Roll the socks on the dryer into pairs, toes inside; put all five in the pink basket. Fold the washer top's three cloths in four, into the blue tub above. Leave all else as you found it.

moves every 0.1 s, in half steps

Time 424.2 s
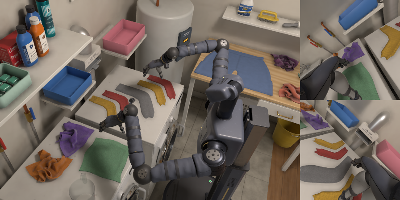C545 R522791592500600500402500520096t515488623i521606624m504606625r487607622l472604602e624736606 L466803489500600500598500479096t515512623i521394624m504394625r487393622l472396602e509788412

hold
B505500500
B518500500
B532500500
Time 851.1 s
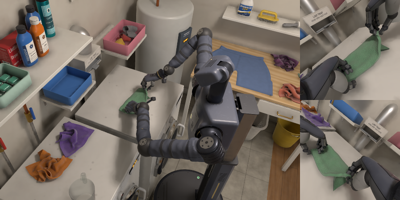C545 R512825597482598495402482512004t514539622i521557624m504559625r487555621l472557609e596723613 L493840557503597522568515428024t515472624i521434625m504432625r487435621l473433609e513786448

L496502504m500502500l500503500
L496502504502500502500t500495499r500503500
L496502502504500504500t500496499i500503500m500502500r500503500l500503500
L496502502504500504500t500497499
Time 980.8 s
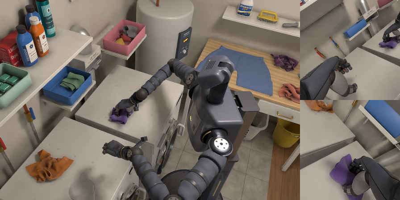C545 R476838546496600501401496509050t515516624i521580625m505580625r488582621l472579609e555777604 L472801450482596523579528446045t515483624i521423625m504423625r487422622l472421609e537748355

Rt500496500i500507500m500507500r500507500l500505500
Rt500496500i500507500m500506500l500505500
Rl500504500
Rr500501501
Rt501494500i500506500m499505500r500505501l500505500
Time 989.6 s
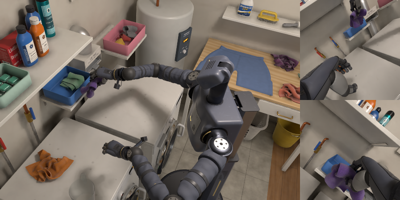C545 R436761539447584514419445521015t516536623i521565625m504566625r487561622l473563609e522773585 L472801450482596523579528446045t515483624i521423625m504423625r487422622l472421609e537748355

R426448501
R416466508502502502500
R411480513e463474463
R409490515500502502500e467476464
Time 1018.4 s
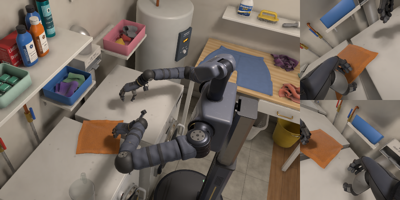C545 R482818560489599492401488493040t515520624i521574625m504574625r487574622l473576609e581790603 L478830499494599511593510466039t515480624i521426625m504426625r487426621l473423610e489762408

R487532439500498496500 L488502417500518498500
R487532437500496496500 L489502427500516498500
R487530437 L492500446500512498500
R487528439502498498500 L493500466500506498500
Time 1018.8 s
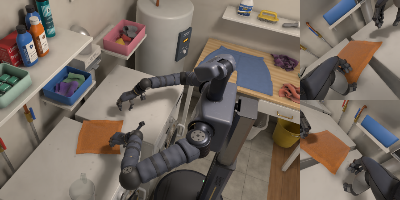C545 R479825546491599492401491491040t515520624i521574625m504574625r487574622l473576609e573797595 L476830483496599512589509455039t515480624i521426625m504426625r487426621l473423610e496758389

R490524445500498498500 L497500484
R490520451500498500500 Le500492498
R493518460500498500500
R494514472500498498500
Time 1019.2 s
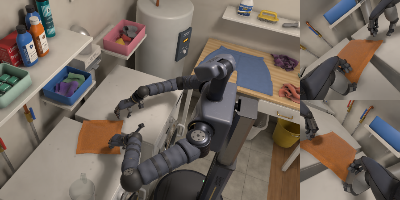C545 R477830535493599492401492490040t515520624i521574625m504574625r487574622l473576609e568801588 L475830481497599512588508454039t515480624i521426625m504426625r487426621l473423610e497756387

R497506484
hold
hold
hold
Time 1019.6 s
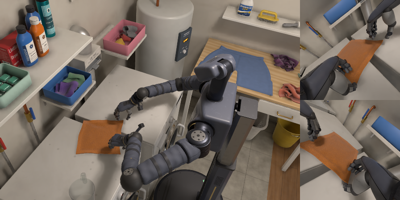C545 R476830533493599492401492489040t515520624i521574625m504574625r487574622l473576609e567801587 L475830481497599512588508454039t515480624i521426625m504426625r487426621l473423610e497757387

R488528495t500499500i500501500m500501500r500502500l500502500 L490528503500498500500t500502500i500498500m500498500r500498500l500498500
R477552488 L482552505498494500500
R481548489r500501500l500501500 L486548505t500502500
R492532497 L494530500500498500500
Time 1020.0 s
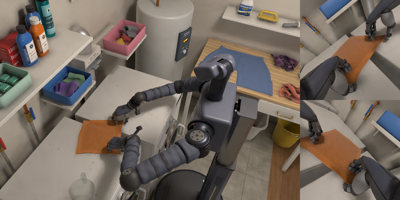C545 R473839531494599492401493489041t515519624i521575625m504575625r487576622l473578609e566804583 L472839482497599511590507456042t515482624i521424625m504424625r487424621l473422610e496761390

R502516500 L502514500
Rt500502500i500498500m500497500r500497500l500497500 Lt500498500i500503500m500503500r500503500l500502500
R500500500t500505500m500499500r500494500l500494500 L498500500t500495499i500502500m500501500r500505500l500506500
R494500500500500502500t501508499i500496500m500498500 L494502500500500502500t500496500i500503500m500503500r500503500l500501500
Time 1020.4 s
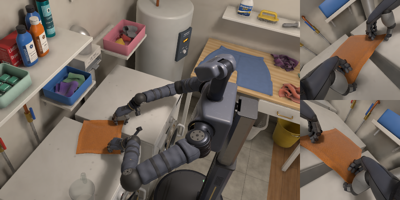C545 R473840531493599492401492489037t515522624i521573625m504574625r487572622l472574609e566804583 L472840482497599511590508457038t515479624i521426625m504426625r487427621l472425610e496763391

R492500501t501510498i500495499m500498499r500496500l500496500 L492500503502500502500i500501500m500501500r500504500l500505500
R494500498500500502500t501509498i500495499m500497499r500497500l500497500 L494500502502500502500t501495500i500503500m500502500r500503500
R496500498500500504500i500496499m500497500r500497500l500497500 L496500502500500504500t501490498i500505499m500503499r500504500l500505499
R496500500i500497500 L496500502500500504500i500506499r500503500l500503499
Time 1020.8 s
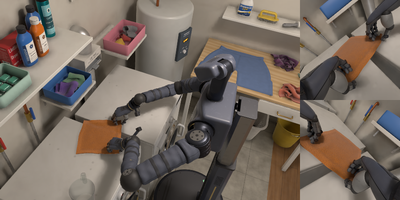C545 R471840531491599492401490489023t516531622i521568624m504571624r487568622l472570609e566805582 L471840482494599512589510457027t516472623i521431625m504429625r487431621l472430609e496763391

R494500500498500502500t500502500m500498500r500498500l500498500 L494500502502500504500t500493498i500505499m500503499r500503500l500503500e498498502
R494500500498500504500t500503500i500498500m500498500r500498500l500498500e498496504 L494500502m500502500
R496500498500500504500i500498500m500498500r500498500l500498500 L494500502502500504500t500497500i500502500m500502500r500502500l500502500
R494500498500500504500t500503500i500498500m500498500r500498500l500498500 L496500502502500504500r500502500
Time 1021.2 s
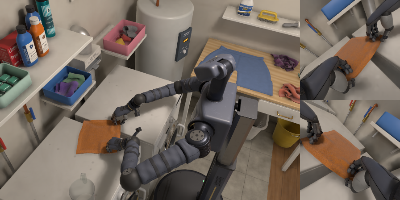C545 R470840531488599492401487489018t516534622i521565624m504568624r487565622l472567609e566804583 L470840483492599513589513457019t516467622i521434624m504431624r487434621l472432609e496763391

R494500498498500504500i500497500m500498500r500498500l500497500 L496500502502500504500t500498500i500502500m500502500r500502500l500502500
R496500500498500506500t499503500m500497500r500498500 L496498502502500506500t500498500i500502500m500502500r500502500l500502500
R496500500500500506500i500498500r500498500l500498500 L496500504502500506500t500498500i500502500m500503500r500502500l500502500
R496500500500500504500t500503500i500498500m500497500r500497500l500498500 L496500502502500504500t500498500i500502500r500502500l500502500
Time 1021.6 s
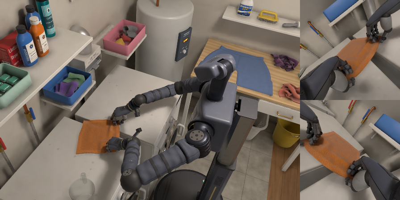C545 R469840531484598491402484489013t516536622i521563624m504565624r487563622l472565609e567805582 L469840484488598515589517457014t516465622i521437624m505434624r488437621l472435609e496765391

Ri500497500r500497500l500497500 Lt500498500i500502500r500502500l500502500
Rt500503499m500498500r500497500 Lt499502502i500504501m499505501r500505500l500505500
Rt500503499i500497499m500497500l500497500 L500500500t499502502i500501501m499503501l500505500
Rr500498500 Lt499501502i500503501m500503501r500505500l500505500
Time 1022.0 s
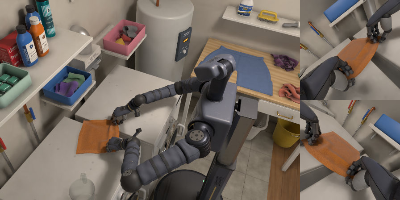C545 R469840531484598491402483489007t516539622i521559624m504563625r487560622l472561609e567805582 L468840483488598515589518457012t515466624i521439625m504438625r488441621l472440609e497765391

Lt500497500i500504500m500505500r500505500l500505500
Ri500499500l500499500 Lt500495500i500505500r500505500l500505500
Rt500501500m500499500r500499500 Lt500495500i500506500m500505500r500505500l500505500
Lt500495500i500505500m500505500r500505500l501505500
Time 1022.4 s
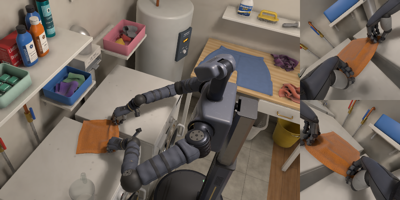C545 R469840531484598491402483489005t516540622i521558624m504562625r487558622l472560609e567805582 L468840483488598515589518457003t516462625i521445626m504442626r487447622l472446609e497765391

Rt500502500m500498500 Lt499495500i500506500m500506500r500505500l501505500
Ri500499500r500499500l500499500 Lt499494500i500506499m500506500r500505500l500505500
Lt499494499i500506498m500506499l500503500
Rt500502499i500498500m500498499r500498500l500498500 Lt500494499m500507499
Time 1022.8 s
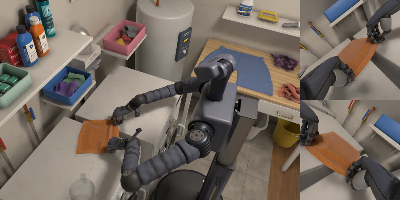C545 R469840531484598491402483489003t516541622i521557624m504561625r487557622l472559609e567805582 L468840484488598515588518457000t515459625i521449626m504448626r487452622l472451609e497765391

Lt500495498i500503499m500502499
Lt501492497i499505499m501501499
Rt499501500 Lt501488495i499508497m501502498
Lt501488496
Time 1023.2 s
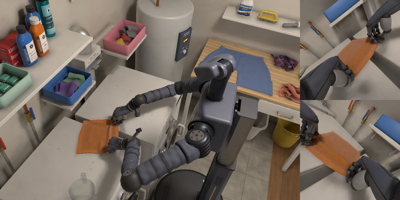C545 R469840531484598491402483489001t516542621i521556624m504560624r487556622l472558609e567805582 L468840483488598515589518457000t514457624i521450625m504450625r487453622l472451609e497765391

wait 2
Rm500498500
hold
Ri500499500
Rt500501500r500499500l500499500
hold
Rt500502500 L500498500
Ri500499500m500498500r500499500 L500490500t502494498i499500500m500499500r500497500l500497500
Rl500499500 L500480500t502498499i500497501m500498501r500495500l499495500
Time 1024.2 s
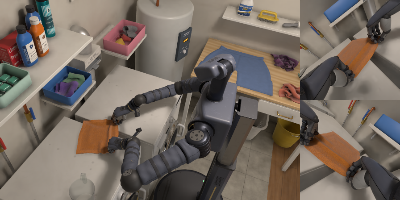C545 R469840531484598491402483489000t516543622i521556624m504559625r487555622l472557609e567805582 L469839483488598515589518457000t513457625i521450625m504450625r487452622l472451609e497764391

R500500500i500498499 L500482500500500498500t502511500i500489501m500491501r500488500l500487500
Rt500503499m500498499r500499500l500499500 L498488500498500496500t502503500i500496500m500496501r500494500l500494500
Rl500499500 L496492502498500494500t501510500i500492500m500490500r500489500l501490500
L496494502498500494500t500502500i500497499m500497500r500497500l500498500
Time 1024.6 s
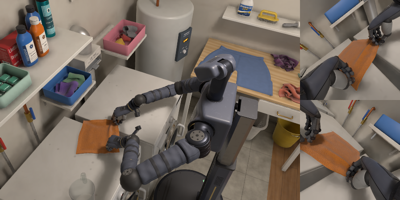C545 R469840531484598491402483489000t516543622i521555624m504558625r487554622l472556609e567805582 L468836484490598514589515457005t515463625i521443626m504443626r487442622l472440609e496762390

L498496500495500492500t500510500i500490500m500490500r500491500l500490500
L498496500495500492500t500502500i500497500m500498500r500498500l500498500
R500500500 L498496500498500494500t500509500i500490500m500491500r500491500l501491500
L498498500498500494500t500512500i500488500m500488500r500489500l500488500
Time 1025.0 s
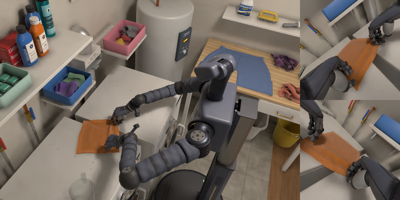C545 R469840531484598491402483489000t516544622i521555624m504558624r487554622l472555609e567805582 L468835483496599512590509457019t515470625i521436626m504435626r487435622l472433609e495760391

Lt500512500r500489500
Lr500493500
hold
hold
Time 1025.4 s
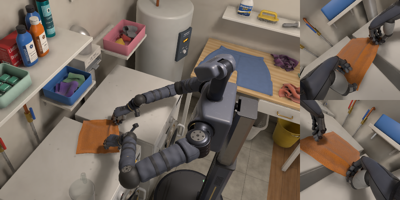C545 R468840531484598491402483489000t516544622i521555624m504558624r487554622l472555609e567805582 L468835483497599511590508457042t515482625i521425626m504424626r487424622l472422609e495759392

L515512507498494498500t500499500i500501500m500501500r500501500l500501500
L527524510496488498500t500499500e490516529
L519524509
L506520504498498500500
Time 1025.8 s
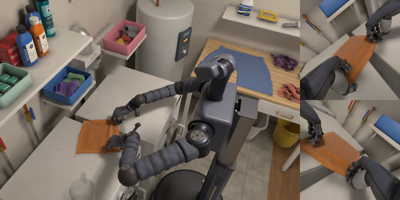C545 R468840531484598491402483489000t516544622i521555624m504558624r487554622l472555609e567805582 L471839485497600509592506461041t515481625i521426626m504425626r487425622l472423609e494762396

hold
L498502498t500499500i500502500m500501500r500503500l500503500
L496502500t500495499i500504499m500502499r500507500l500507500
Lt500496500i500505500m500504500r500503500l500502500
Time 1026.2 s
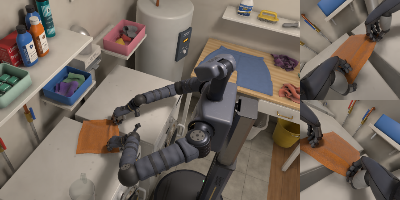C545 R469840531484598491402483489000t516544622i521555624m504558624r487554622l472555609e567805582 L471840485497600509592506461038t515480624i521427626m504426625r487428622l472426609e493762396

L494502502500500502500t500497500i500503500m500501500r500505500l501505500
L494500502t500494499i500504499m500502500r500504500
L494502502t501490498i500506499m500502500r500505500l500505500
L494502502502500502500m500503500l500503500
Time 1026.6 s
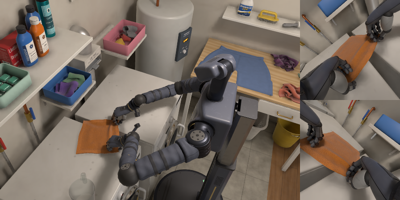C545 R469840531484598491402483489000t516544622i521555624m504558624r487554622l472555609e567805582 L470840485496600509592507461026t515473623i521433625m504430625r487433622l473431610e493763397

L496500502t500494499r500502500l500503500
L496500502502500502500t500496499i500503499m500502500r500503500l500503500
L494500502t500496500i500503500m500502500l500503500
L494502502500500504500i500503500m500502500
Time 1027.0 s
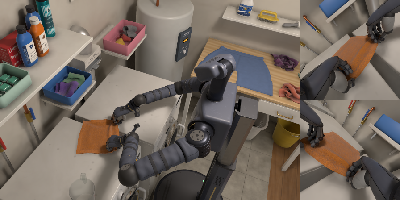C545 R469840531484598491402483489000t516544622i521555624m504558624r487554622l472555609e567805582 L469840486495599510592509462016t516466622i521437624m504433624r487437622l472435610e494763396

L496500502m500502500r500502500l500502500
L496500502502500502500t500497499i500503499m500503500r500503500l500503500
L494500502502500502500t500497499i500503499r500503500
L494500500500500502500m500502500l500502500
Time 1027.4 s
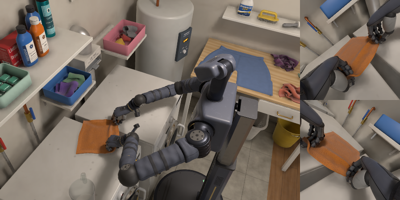C545 R469840531484598491402483489000t516544622i521555624m504558624r487554622l472555609e567805582 L468840486492599511592511462010t516463622i521441624m504436624r487440622l472438610e494764397

Lt500498500m500501500r500502500l500502500
Li500501500
Lm500501500
Lt499499500i500502500r500501500l500501500
Lt499498500m500502500r500501500
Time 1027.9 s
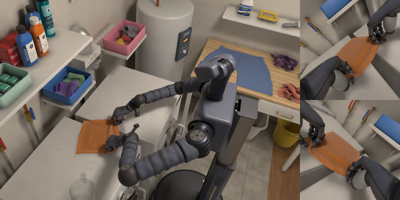C545 R469840531484598491402483489000t516544622i521555624m504558624r487554622l472555609e567805582 L467840486492599511592512462006t516461622i521442624m504438624r487442622l472440610e494764397

Ll500501500
Li500501500r500501500l500501500
Lt500498500i500502500m500502500r500502500l500502500
hold
Lt500497499i500503500m500502500r500502500
Lm500502500r500502500l500502500
Ri500498500
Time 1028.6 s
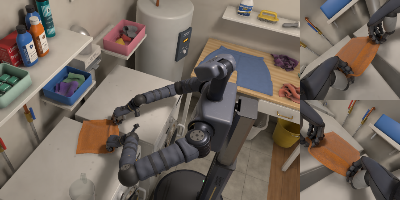C545 R469840531484598491402483489000t516544622i521555624m504558624r487554622l472555609e567805582 L467840487492599511592512462003t516460622i521444625m504440625r487445622l472443610e494764397

R500492500t499498500i500501500m500501500r500502500l500503500 Lt500496499i500503499m500502500
R500486500t499492502i500505502m500503501r500507500l500507500 Lr500501500
R502484502500500498500t499484502i500512501m500509501r501508499l500512500
R506486504500500494500t499489502i500507501m500505501r500508500l500507500 Lt500496499i500504499r500501500l500501500
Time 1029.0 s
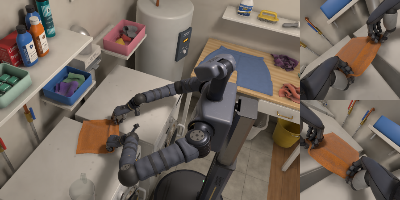C545 R469838531485598491402484489009t515536623i521560625m504561625r488559621l472562609e566804583 L467840487492599511592512462002t516460623i521444625m504442625r487446622l472444610e494764397

R510488503501500492500t500486501i500511500m500510500r500512500l500509500 Lm500502499
R512490505501500490500t500496500i500503500m500503500r500506500l500504500 Lr500501500
R510492505501500490500t500490500i500510500m500510500r500511500l500511500 L500502500t500495499
R506494504501500492500 Lr500501500l501501500
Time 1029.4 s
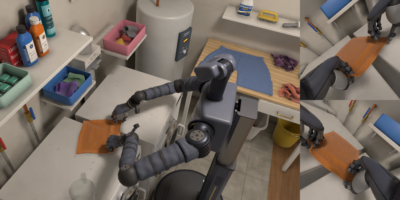C545 R471836532491599492401491489029t515525624i521569625m504569625r488570621l472571609e565802584 L467840486492599511592512462001t516460623i521444625m504443624r487447622l472445610e494764397

R504498502
Li499505499r500501500
Lt500495498m500502500
Ll500501500
R500502500 Lt500494498i500505498r500501500
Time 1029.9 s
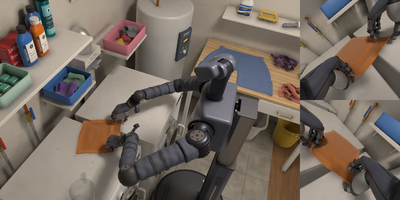C545 R472835532493599492401492489041t515519624i521575625m504575625r488576621l472577609e565802584 L467840487492599511592512462001t516460623i521445625m504444624r487448622l473446610e494764397

R498512500500500498500
R498524498500500496500
R498524498
R500518498
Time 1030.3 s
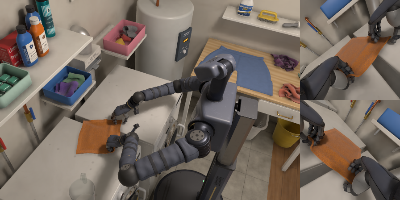C545 R472839532495600492401494489041t515519624i521575625m504575625r488576621l472577609e565803583 L467840487492599511592512462000t516460623i521445625m504444624r487448622l473447610e494764397

R500510500
Rt500502500i500497500m500497500r500497500l500497500
R498502500t500504500i500499500m500499500r500494500l500495500
R496502500t501508499i500497500m500498500l500495500
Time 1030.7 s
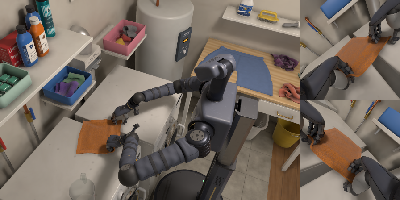C545 R471840532495600492401494489038t515521624i521574625m504574625r488573622l472575609e565803583 L467840486492599511592512462000t516460623i521445625m504444624r487448622l473447610e494764397

R494502498500500500500t501510499i500496500m500498500r500496500l500496500
R494502498500500502500t500506499i500497500l500497500
R494502500t500506499i500496499m500498500r500497500l500497500
R494502500500500502500t500505499i500496499m500497500r500497500l500497500
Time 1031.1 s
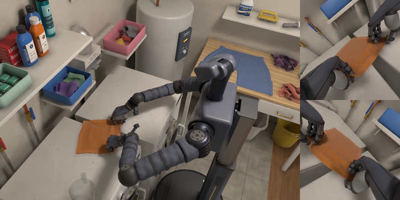C545 R470841532494600492401493489026t516529623i521570625m504570624r488568621l472570609e564803582 L467840487492599511592512462000t516460623i521445625m504444624r487448622l473447610e494764397

R494500500500500504500t500505499r500497500
R494502500i500497500m500498500r500498500l500498500
R494500500498500502500t500503500r500498500l500498500
R494500498i500498500m500499500r500498500l500498500
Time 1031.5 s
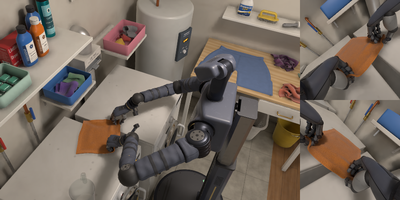C545 R469840532492599492401491489017t516534622i521566624m504567624r488565621l472568609e564804582 L467840487492599511592512462000t516460623i521445625m504444624r487448622l473447610e494764397

R494500498500500502500t500502500i500498500m500498501r500498500l500497500
R494500498500500504500t500502500i500497500r500498500
R494500500t500502499m500498500r500498500l500498500
R494500500500500502500t500503500i500497500m500498500r500497500l500498500
